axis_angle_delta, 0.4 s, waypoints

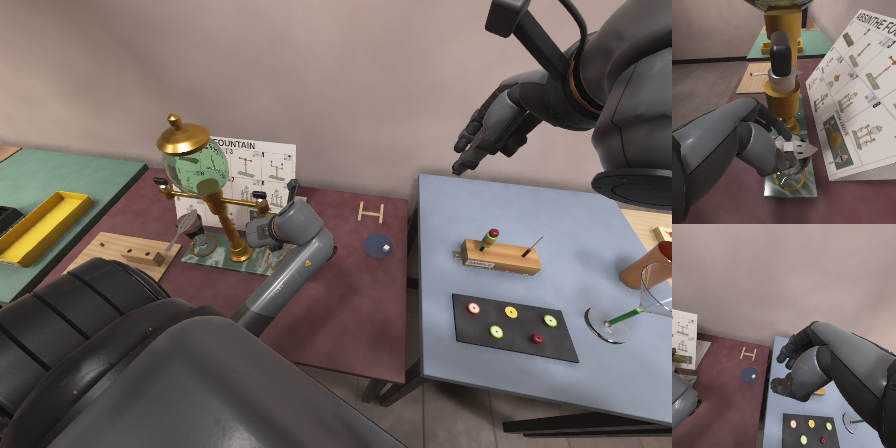R 445 50 523, -4 31 -95, 100 9 -1, 24, tips 17 26 124, 25 67 125, 6 67 125, -13 41 67. L 390 421 162, 45 26 -86, 64 -77 10, 10, tips 16 -28 124, 25 -65 125, 6 -43 69, -13 -41 62. Camera 115 40 735, 53 33 -78, 53 -85 0

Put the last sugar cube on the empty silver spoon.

right position: 0.0 0.0 0.0; gripper: 2.4; thumb: 0.0 -0.1 0.0; index: 0.0 0.0 0.0; middle: 0.0 0.0 0.0; ring: 0.0 0.0 -0.1
left position: 0.0 0.0 0.2; gripper: 1.0; thumb: 0.1 0.0 0.0; index: 0.0 0.0 0.0; middle: 0.0 0.0 0.5; ring: 0.0 0.1 0.5
